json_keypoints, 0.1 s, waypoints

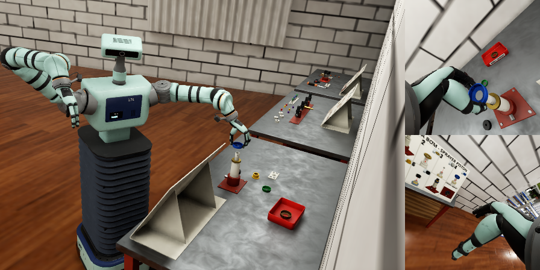R 420 -338 352, 0 0 -100, 100 0 0, 81, tips 13 -10 103, 18 89 104, 3 90 105. L 616 319 212, 0 0 -100, -79 -61 -1, 39, tips 13 -10 104, 17 -62 105, 4 -61 105. Base. Camera 1616 -657 850, -72 56 -40, 57 81 10
{"right": {"points": [420.6, -338.1, 472.0, 370.0, -337.8, 352.1, 470.6, -337.8, 351.9], "thumb": [12.6, -10.3, 103.3], "index": [17.8, 89.0, 104.3], "middle": [3.4, 89.6, 105.3]}, "left": {"points": [615.5, 318.7, 331.9, 592.4, 301.3, 211.8, 639.3, 337.1, 212.1], "thumb": [12.7, -10.0, 104.4], "index": [17.5, -62.1, 105.2], "middle": [3.7, -61.3, 105.3]}, "base": [0.0, 0.0, 0.000]}

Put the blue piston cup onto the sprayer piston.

{"right": {"points": [420.2, -336.9, 471.7, 369.7, -336.8, 351.8, 470.3, -336.8, 351.7]}, "left": {"points": [614.6, 322.6, 310.7, 597.0, 309.3, 190.7, 632.4, 336.8, 190.8], "thumb": [13.7, -27.7, 102.1], "index": [16.9, -51.2, 103.1], "middle": [3.6, -55.2, 103.6]}, "base": [-0.2, -0.4, 0.001]}
